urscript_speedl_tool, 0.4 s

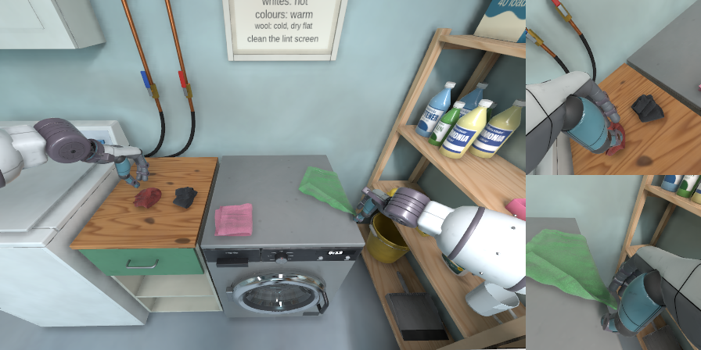R 374 617 508, -28 94 20, 60 1 80, 44, tips 22 25 153, 30 90 154, 6 90 155. L -430 470 532, 0 100 1, -17 1 -99, 14, tips 21 -41 153, 29 -76 155, 6 -76 155. Base. Head 0 40. Camera 1517, 0 64 76, 100 0 0

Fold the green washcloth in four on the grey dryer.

speedl(in_tool([0.000, 0.003, 0.004, 0.00, 0.00, 0.00]), a=5) # right
rq_move(161) # right
set_thumb([0.000, 0.000, 0.000]) # right
set_index([0.000, 0.000, 0.000]) # right
set_middle([0.000, 0.000, 0.000]) # right
speedl(in_tool([0.000, 0.000, 0.000, 0.00, 0.00, 0.00]), a=5) # left
rq_move(224) # left
set_thumb([0.000, 0.000, 0.000]) # left
set_index([0.000, 0.000, 0.000]) # left
set_middle([0.000, 0.000, 0.000]) # left
set_base([0.000, 0.000, 0.000])
set_head([0.00, 0.00])
